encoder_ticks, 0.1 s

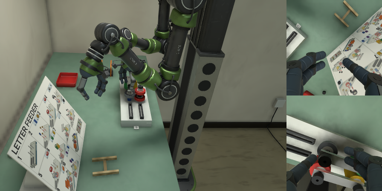R joints -42 -13 128 39 -100 117, 257 29 136, 0 0 -100, 46 -89 0, 55, tips 0 -45 146, 12 28 147, -12 28 147. L joints 11 -3 142 -20 -103 -160, 401 318 257, 0 0 -100, 75 67 0, 34, tips 0 26 146, 12 -25 146, -12 -25 147. Torso joints 681. Base. Camera 314 1087 773, -12 -82 -55, -99 8 9
1570,1903,3503,2495,905,3378,55,0,-45,146,12,28,147,-12,28,147,2170,2015,3665,1823,881,232,34,0,26,146,12,-25,146,-12,-25,147,681,0,0,2048

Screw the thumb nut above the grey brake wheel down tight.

1552,1924,3486,2518,856,3325,40,0,-30,145,12,24,146,-12,24,146,2170,2015,3665,1823,881,232,34,0,26,146,12,-26,146,-12,-26,147,681,0,0,2048
